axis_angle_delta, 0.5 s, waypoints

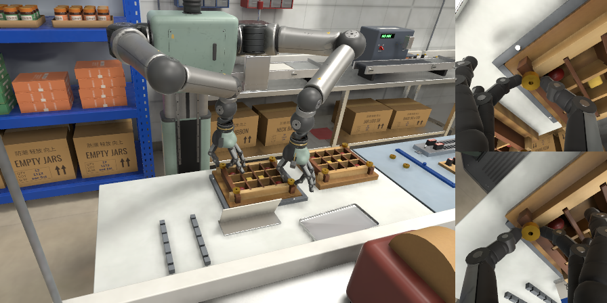R 261 72 74, 0 -1 -100, 55 84 -1, 23, tips 0 -22 145, 23 77 145, 0 19 146, -23 83 144. L 423 283 73, -1 0 -100, -65 -76 1, 23, tips 0 21 144, 23 -78 145, 0 -19 147, -23 -77 145. Base. Camera 1214 -246 713, -82 29 -50, 31 95 4

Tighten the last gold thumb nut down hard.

right position: 0.0 0.0 0.0; rotation: 0.00 -0.63 -0.78 0.1; gripper: 3.2; thumb: 0.0 -0.4 0.0; index: 0.0 0.8 -0.3; middle: 0.0 0.5 0.0; ring: 0.0 0.6 -0.4
left position: 0.0 -0.1 0.1; rotation: -0.62 0.47 -0.63 0.1; gripper: 3.1; thumb: 0.0 0.4 0.0; index: 0.0 -0.5 -0.2; middle: 0.0 -0.4 0.0; ring: 0.0 -0.5 -0.2
base: 0.0 0.0 0.0
